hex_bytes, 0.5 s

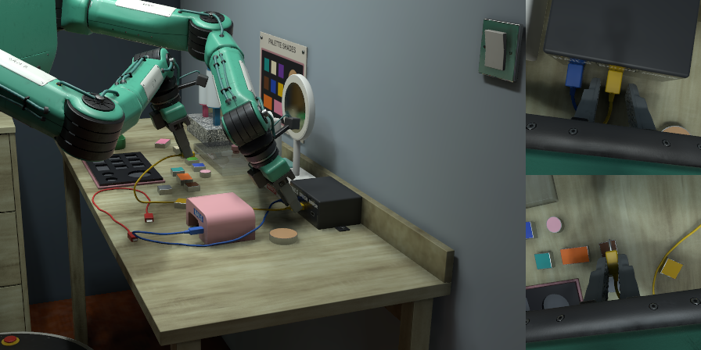R -166 479 1689, 32 94 13, 36 1 -93, 13. L 69 540 1521, 47 86 21, 37 2 -93, 32. Base. Camera 578, 1 30 95, 100 -2 0

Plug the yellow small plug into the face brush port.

AB15209AA7F987879FFFFA4765B519800800800B60800800800
